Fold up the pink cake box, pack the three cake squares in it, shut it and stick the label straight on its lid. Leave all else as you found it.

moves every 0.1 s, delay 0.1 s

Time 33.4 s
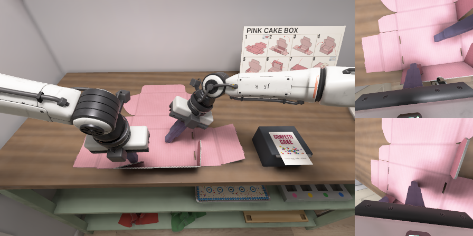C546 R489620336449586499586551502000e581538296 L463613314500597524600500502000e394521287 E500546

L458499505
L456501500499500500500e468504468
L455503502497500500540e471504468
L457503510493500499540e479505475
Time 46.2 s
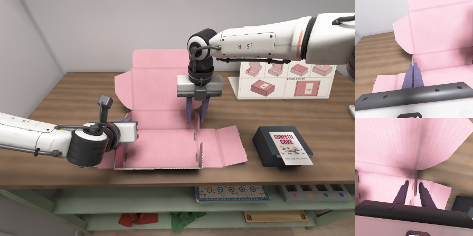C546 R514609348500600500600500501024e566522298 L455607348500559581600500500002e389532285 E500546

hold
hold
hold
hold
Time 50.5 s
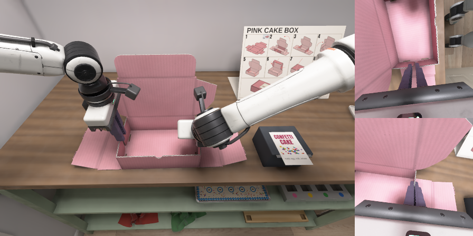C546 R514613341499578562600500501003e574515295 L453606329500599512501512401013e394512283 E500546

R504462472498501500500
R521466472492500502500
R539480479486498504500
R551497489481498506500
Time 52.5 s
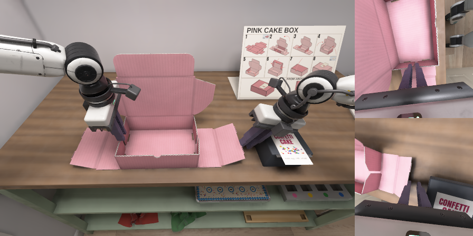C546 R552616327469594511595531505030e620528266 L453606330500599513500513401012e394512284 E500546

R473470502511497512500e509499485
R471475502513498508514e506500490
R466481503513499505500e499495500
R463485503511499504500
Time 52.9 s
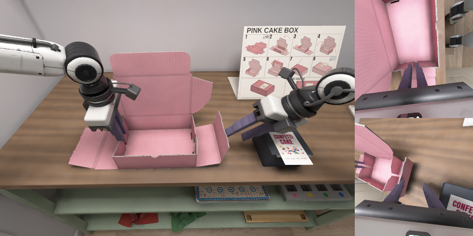C546 R541604328452584525588545515068e625528260 L453606330500599512500512401013e394512284 E500546

R475491502506499502500
hold
hold
hold
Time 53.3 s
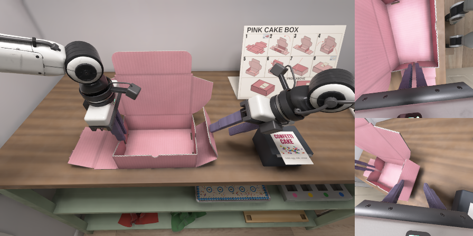C546 R531599329450580533586546521068e623525262 L454606330501599512500512401012e394512284 E500546

hold
R488501501502500500500 L496506500
R477502501504500499500 L494505500
R471503501504501498500 L493502499
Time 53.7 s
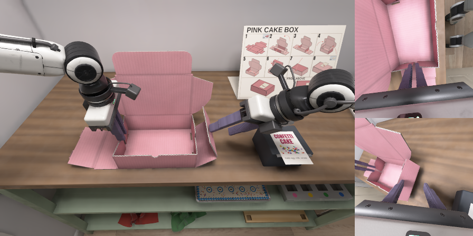C546 R530599329449579534586546521068e622525263 L453606330501599513500513401012e394512284 E500546

R471503500504501498496 L493500499
R471506497506503494500 L496500499
R471510495508505490488
R475513496508507487500
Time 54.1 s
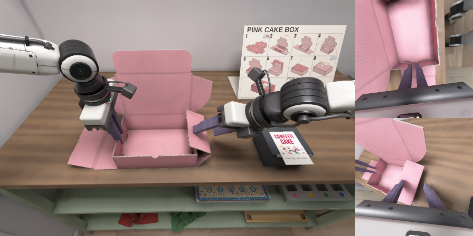C546 R517600329455579541589539522068e614523273 L451605329500599512500512401013e392512282 E500546

R482515498506509486483
R490515498503510485500
R498515497500510484487
R506515497499509485500
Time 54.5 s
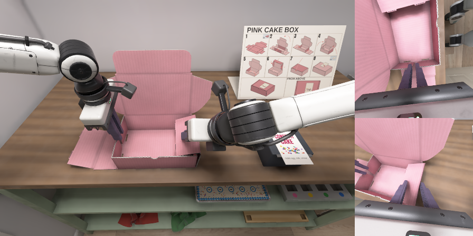C546 R508604328477581554597519514044e594523289 L451605330500599512501512401013e393512282 E500546

R507510498499507488488
R508506499499505492500
R507505499499503495490
R508505499
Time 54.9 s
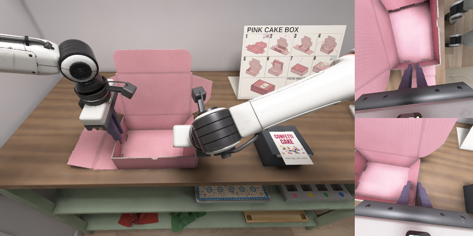C546 R510608327497583555600502503022e581521294 L451605329500599512501512401013e393512282 E500546

R507504500
R506503500498500499491
R505503500498500499491
R503503500499500499491
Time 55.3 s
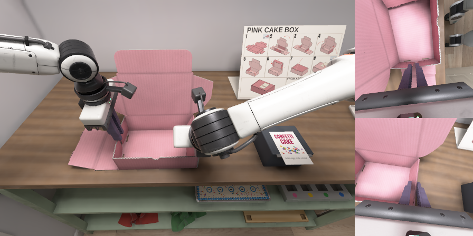C546 R511608327498583555600501502017e581521294 L451605329500599512501512401013e393512282 E500546

R503503500
hold
hold
hold
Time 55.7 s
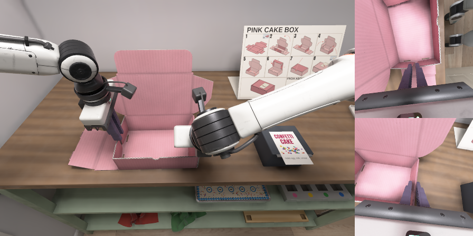C546 R511608327499583555600501501014e581521294 L451605329500599512501512401013e392512282 E500546

hold
hold
hold
hold
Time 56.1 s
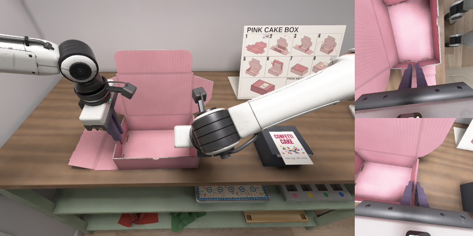C546 R512608327499583555600500501013e581521294 L451605329500599512501512401013e392512282 E500546

hold
R501503500499500500490
hold
hold
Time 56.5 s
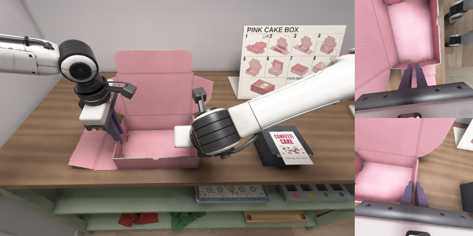C546 R512608327499583555600500501012e581521294 L451605329500599512501512401013e392512282 E500546

hold
R500502500499500500496
hold
R500502500499499500497
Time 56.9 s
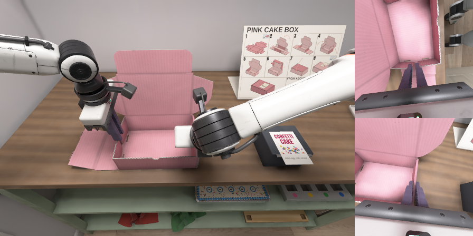C546 R512608327499583555600500501009e581521294 L451605329500599512501512401013e392512282 E500546

R500502500499499499497
R500502500499500499497
R500502500499500500500
hold
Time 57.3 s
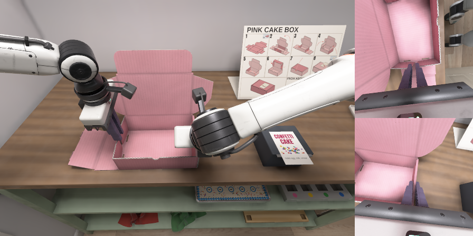C546 R512608326500583555600500501009e581521294 L451605329500599512501512401013e392512282 E500546

R500502500499499500504
hold
hold
R500502500499500500500
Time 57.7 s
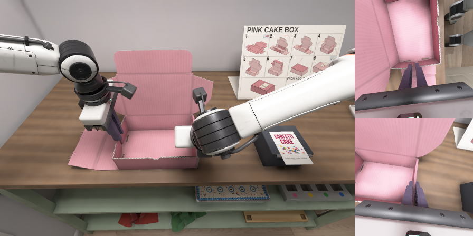C546 R512608326499583555600500501009e581521294 L451605329500599512501512401013e392512282 E500546

hold
L503484495500498499500e499489495
L508462486499494497500e497480488
L519461487497487494500
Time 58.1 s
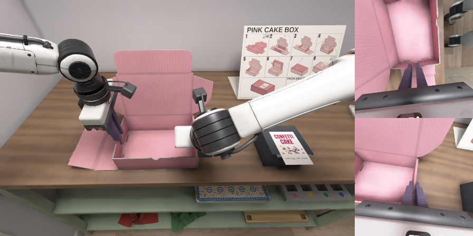C546 R512608326499583555600500501009e581521294 L452603328501599512502512401013e392511281 E500546

L531479494494479489487
L538493502492473487500
L540499505492472486500e513503511
L540500505493473486500e511502509
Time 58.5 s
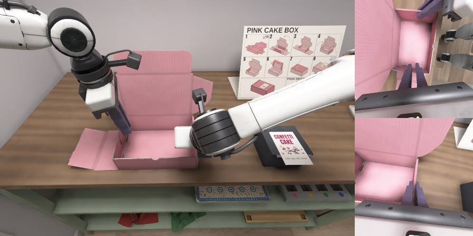C546 R512608326499583555600500501009e581521294 L464592325512599506532502405013e394507281 E500546

L539500505494473486500e508504508
R501505500 L540499506494473485500e508504507
R501510500499500500504 L539499507494472485500
R501514500 L539500509493472486500
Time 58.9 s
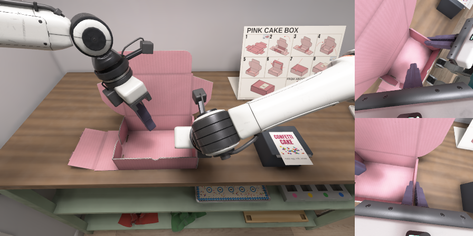C546 R512609326499584555600500501008e581521294 L479592327528596504562485423000e400508285 E500546

R502519499 L540502511493473486500
R502520499 L540506515493473486500e517501509
R502520498 L540509519494473486500e522499510
R502516498 L535515519495476487500
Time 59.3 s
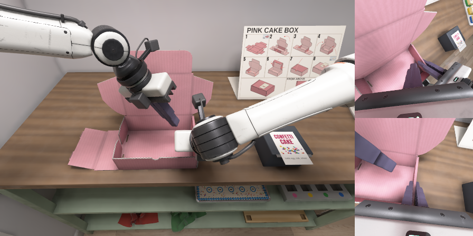C546 R512611327499583556600500501009e580524295 L497592331544589510583464457000e406509289 E500546

L527523516496482490500
L515522511498490494500
L504517505499496498500
R501511499 L498513502
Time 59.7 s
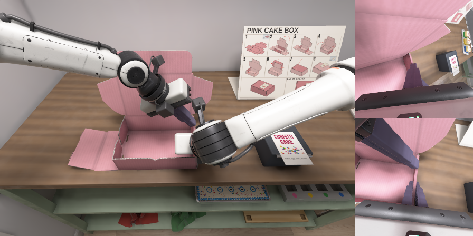C546 R512614326499583556600500501009e580525296 L511601338554582519584447489000e415512294 E500546

R501513499 L497514501
R501514499 L497519500
R501515499 L496524500
R501516499 L496525500
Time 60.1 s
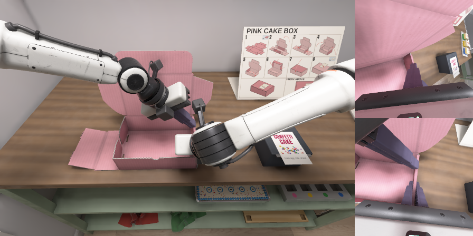C546 R512615327499583556600500501009e580526297 L511602339556580520583445489000e414514295 E500546

R501517499 L496525500
hold
R501512500498500500510
R501509500498500499504
